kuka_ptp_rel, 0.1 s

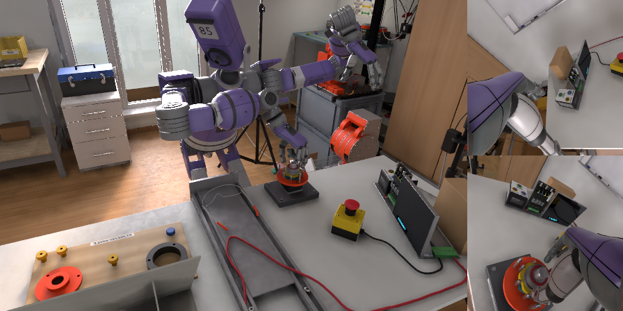R joints 133 22 -89 120 65 -74 68, 449 81 129, 0 0 -100, 82 58 0, 31, tips 15 15 124, 15 79 126, 6 43 73, -10 40 65. L joints 151 82 -61 119 89 -115 51, 380 372 335, 0 0 -100, -94 -34 0, 96, tips 15 12 123, 21 -106 124, 4 -106 125, -13 -107 122. Torso joints 297. Base. Camera 1212 -469 688, -79 35 -50, 41 91 -1

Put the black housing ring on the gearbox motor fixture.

R: PTP_REL {A1 1.68, A2 2.80, A3 0.42, A4 0.66, A5 2.14, A6 -0.28, A7 -0.77}
R: GRIP(49.6)
R: SET_thumb({thumb_x 0.0, thumb_y -5.3, thumb_z 0.0})
R: SET_index({index_x 0.0, index_y 5.6, index_z 0.0})
L: PTP_REL {A1 0.09, A2 -0.06, A3 0.07, A4 -0.15, A5 0.01, A6 -0.11, A7 -0.09}
SET_torso({t1 -0.9})
